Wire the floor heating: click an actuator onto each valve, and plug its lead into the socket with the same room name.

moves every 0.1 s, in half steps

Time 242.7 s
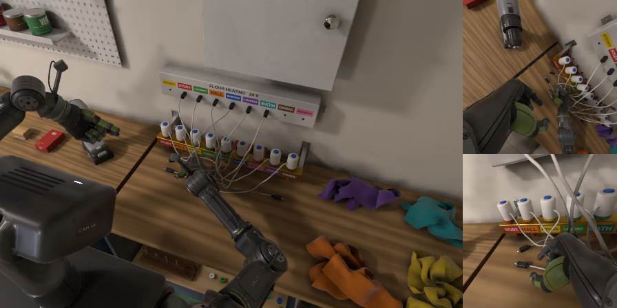C547 R458716432437571531545501589016t515525624i515568625m507543574r490540566l479539560e523693335 L419648413589544493535422448016t515475624i515432626m506456574r490460566l479461559e328648375

Re497498503
hold
hold
hold
R494502500501498502500
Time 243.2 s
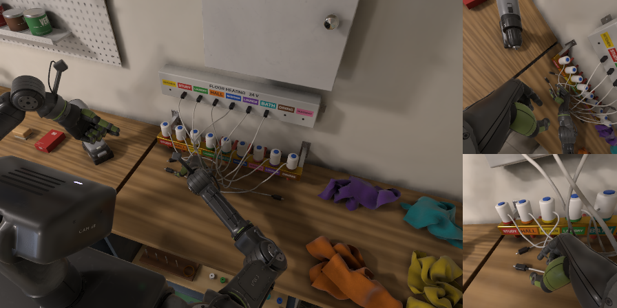C547 R458716433437571532546500589016t515525624i515568625m507543574r490540566l479539560e523693335 L419647413589544493535422448016t515475624i515432626m506456574r490460566l479461559e328648375

R485506506503496501500
R476512511502494499500
R471516515500492500500
R471516513501494502500
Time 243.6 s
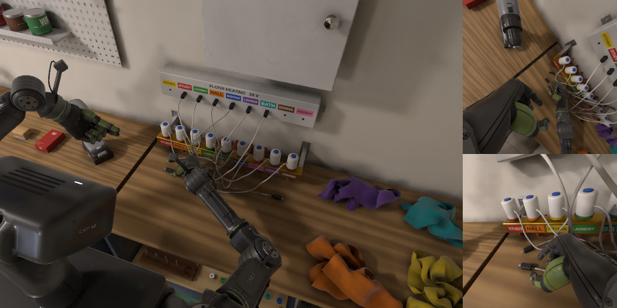C547 R454718435436571530542500591016t515525624i515568625m507543574r490540566l479539560e519693337 L419647413589544493535422448016t515475624i515432626m506456574r490460566l479461559e328648375

R476516511502496499500t500503500i500495500
R485512506
R492504501500498500500t500503500
R497502499t500503500i501495500
